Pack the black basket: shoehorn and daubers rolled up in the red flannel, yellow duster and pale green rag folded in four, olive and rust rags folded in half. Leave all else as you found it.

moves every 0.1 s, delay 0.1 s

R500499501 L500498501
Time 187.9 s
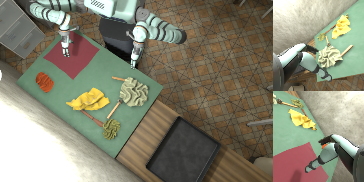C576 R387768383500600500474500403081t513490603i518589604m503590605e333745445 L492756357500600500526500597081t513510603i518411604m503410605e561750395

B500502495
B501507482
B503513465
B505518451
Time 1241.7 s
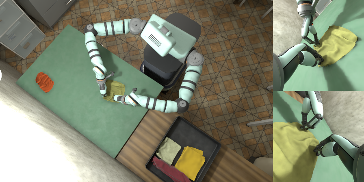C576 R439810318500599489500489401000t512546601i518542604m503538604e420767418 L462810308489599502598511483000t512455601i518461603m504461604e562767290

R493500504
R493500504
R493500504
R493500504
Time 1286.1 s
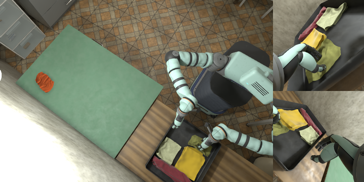C576 R556781265500600500455500411026t513520605i517559605m503559605e549748358 L601814233500600500557500582026t513480604i518442605m503442605e684752229

L500500498i500487500m500487500
L499500497i500488500m500489500
L499500497i500492500m500493500
L499500498
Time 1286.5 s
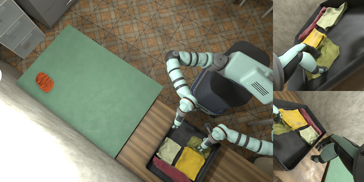C576 R556781265500600500455500411026t513520605i517559605m503559605e549748358 L600814232500600500557500582046t513489604i518430605m503430605e684753229

L500500498i500498500m500498501
L500500497t500494500i500502500m500500501
L499500497t501486499i500509500m500504500
L500500498t501478496i500515499m500507499
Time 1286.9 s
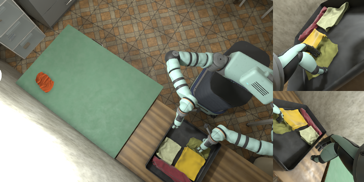C576 R556781265500600500455500411026t513520605i517559605m503559605e549748358 L599814231500600500557500582045t513487604i518429605m503429605e683753229

Lt501479495i500515498m500508499
L501500500t499512501i500498500m500501501
Li500491501m500497502
Li500488501
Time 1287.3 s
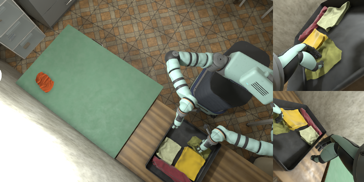C576 R556781265500600500455500411026t513520605i517559605m503559605e549748358 L599814231500600500557500582026t513475603i518439604m503436604e683753229

Li500492501m500496501
Li500495500
hold
Lm500497500
